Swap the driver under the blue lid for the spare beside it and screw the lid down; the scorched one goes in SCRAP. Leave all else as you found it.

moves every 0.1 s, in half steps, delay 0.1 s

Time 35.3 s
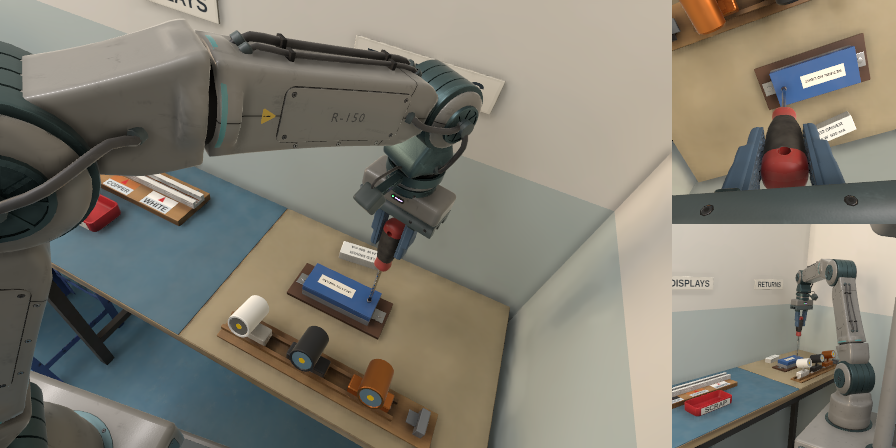C547 R527605336500600500410500544032e450536292

R499504502498376499500
R497504501498378499500
R498504499498376499500
R498504499500376500500
R498506499500376500500e511502481
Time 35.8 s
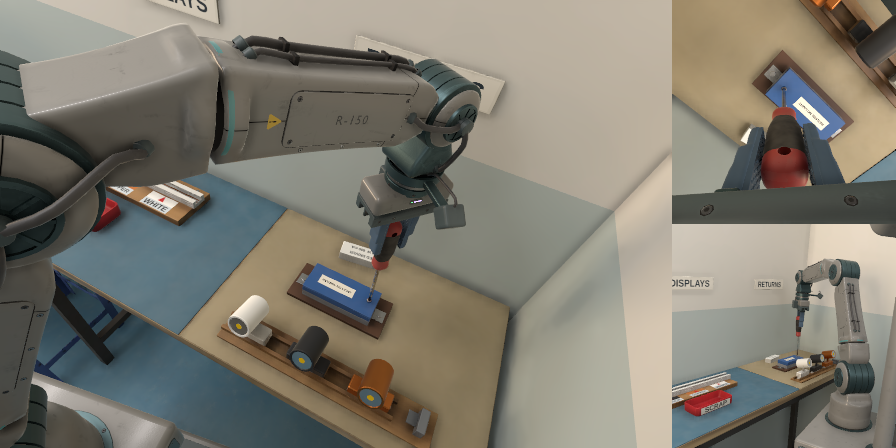C547 R526605336500600500413500451032e451536290

R498506499500376500500
R499506497500376500500
R501506498500378500500
R500506500498378499500
R500504500500384500500
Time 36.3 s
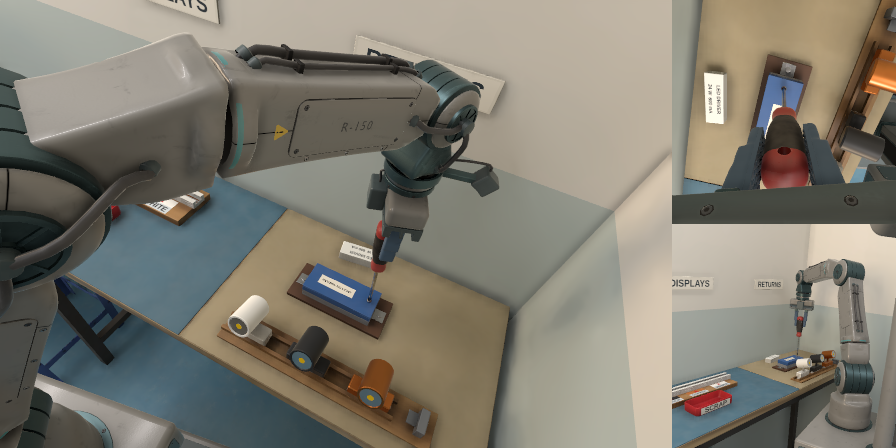C547 R526605336500600500512500401032e454537285

R501492498500424500500
R500482500502476501500
R499478502502540501500
R497484501500590500500
R499490502499616502500
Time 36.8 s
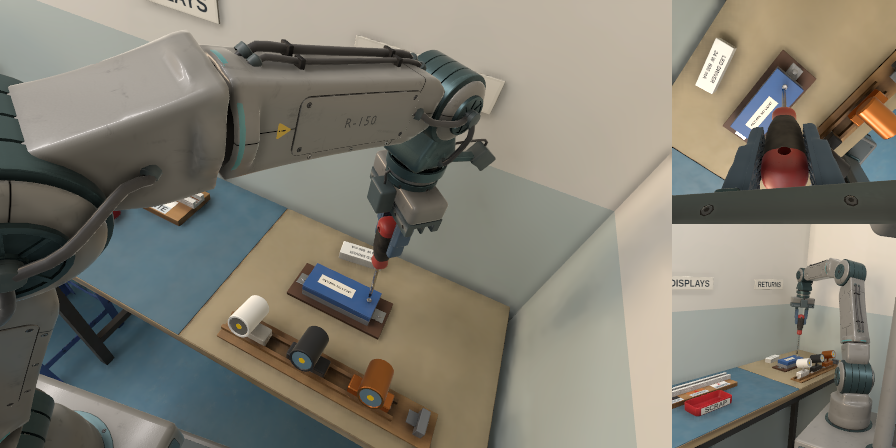C547 R526602336500600500514500401032e453536285

R499492502499622502500
R502494501500622500500
R501498503500622500500
R501498503502622501500
R504500502502622501500
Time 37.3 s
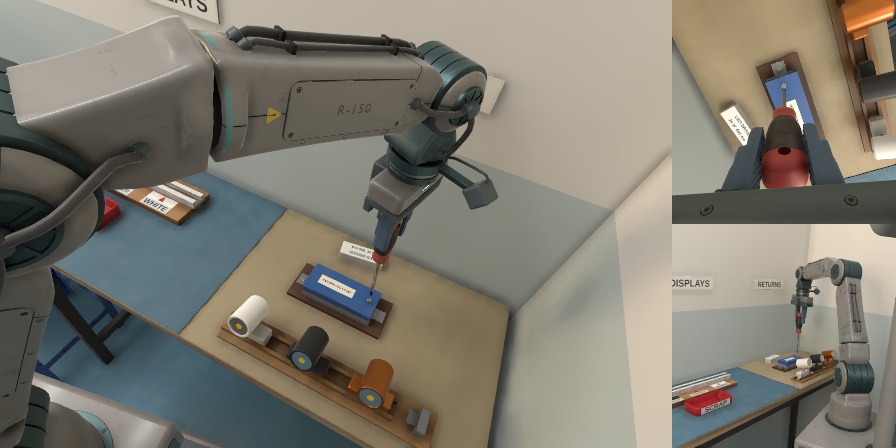C547 R526601336500600500420500440032e451536289

R504500502502622501500
R502500501499622502500
R504500502501622503500
R504498500502622501500
R504500497500622500500
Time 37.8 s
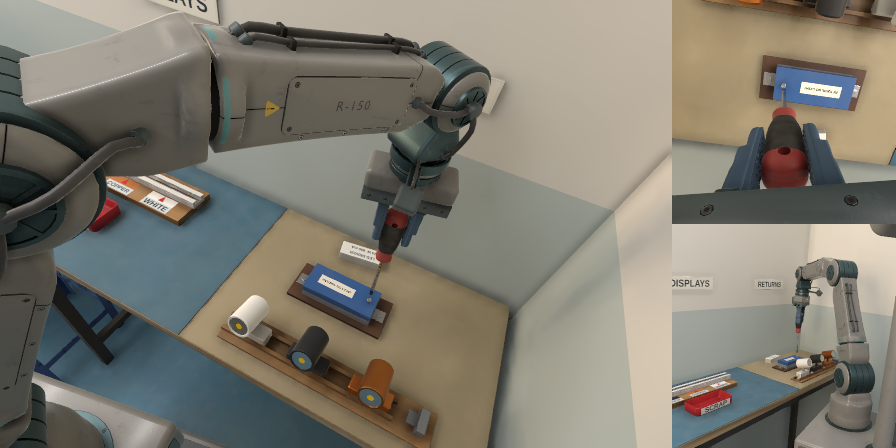C547 R527601336500600500409500542032e450537292

R502500496499622502500
R504500497501622503500
R502498496502622501500
R501498494500622500500e494500504
R500500496500622500500
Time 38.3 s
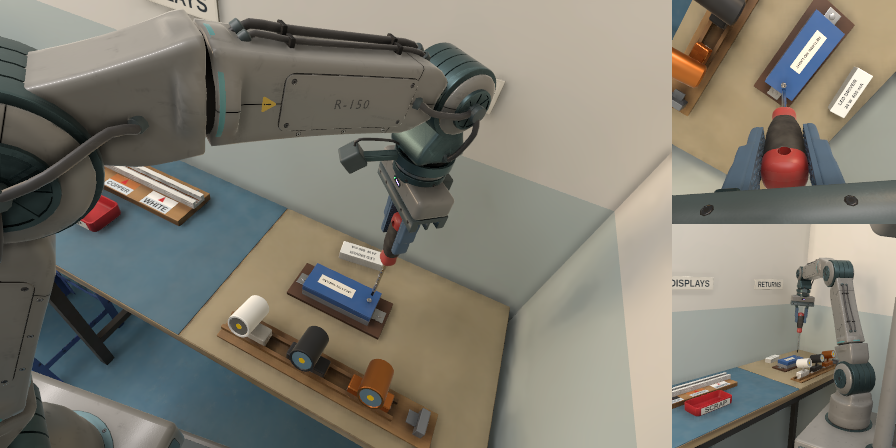C547 R527600335500600500494500600032e449537295

R501500494502622501500
R498500495502622501500
R495498496502622501500
R495500496500614500500
R497500496500574500500
